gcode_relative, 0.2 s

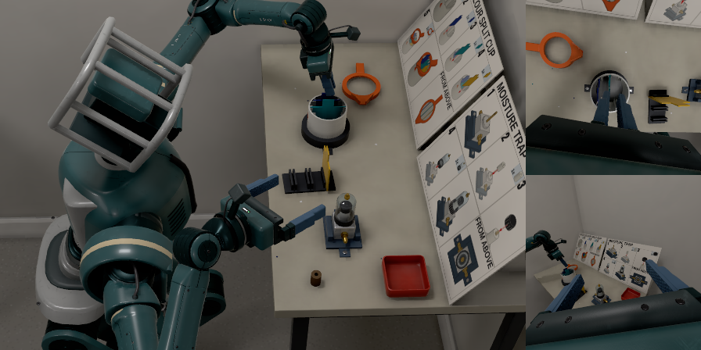R 352 -196 1219, 80 59 -12, 61 -77 20, 110. L 479 321 1001, 29 -5 -96, -17 -99 0, 14. Base. Camera 248 -1083 2274, 4 66 -75, 100 -4 1

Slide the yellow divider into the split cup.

T2 G91 G1 X-1.2 Y-15.7 Z2.9 A0.0 B0.0 C-7.8 S16.9
